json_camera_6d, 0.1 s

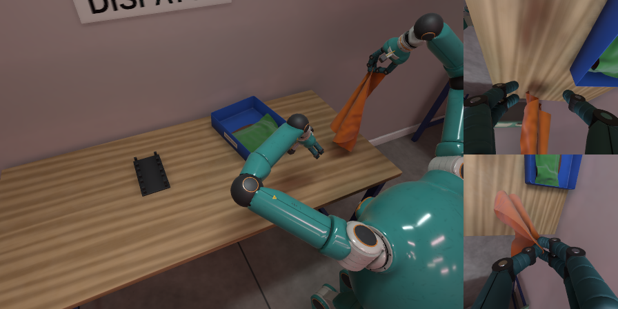R 523 -318 1043, -19 22 96, -57 -82 7, 0, tips 0 -5 145, 12 3 147, -12 2 147. L 310 -31 1137, 40 29 87, -61 -63 49, 70, tips 0 44 146, 12 -43 147, -12 -43 147. Base. Camera 977, 1 -69 -72
{"right": {"position": [0.523, -0.318, 1.043], "rotation": [-0.799, 0.535, -0.275, -0.572, -0.817, 0.073], "gripper": 0.000, "thumb": [0.000, -0.005, 0.145], "index": [0.012, 0.003, 0.147], "middle": [-0.012, 0.002, 0.147]}, "left": {"position": [0.310, -0.031, 1.137], "rotation": [-0.686, 0.724, 0.074, -0.609, -0.627, 0.486], "gripper": 0.070, "thumb": [0.000, 0.044, 0.146], "index": [0.012, -0.043, 0.147], "middle": [-0.012, -0.043, 0.147]}, "base": [0.000, 0.000, 0.000]}

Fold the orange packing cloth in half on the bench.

{"right": {"position": [0.523, -0.318, 1.042], "rotation": [-0.799, 0.534, -0.275, -0.571, -0.817, 0.073], "gripper": 0.000, "thumb": [0.000, 0.008, 0.139], "index": [0.012, -0.008, 0.142], "middle": [-0.012, -0.009, 0.142]}, "left": {"position": [0.310, -0.031, 1.137], "rotation": [-0.685, 0.724, 0.074, -0.609, -0.627, 0.486], "gripper": 0.070, "thumb": [0.000, 0.044, 0.146], "index": [0.012, -0.043, 0.147], "middle": [-0.012, -0.043, 0.147]}, "base": [0.000, 0.000, 0.000]}
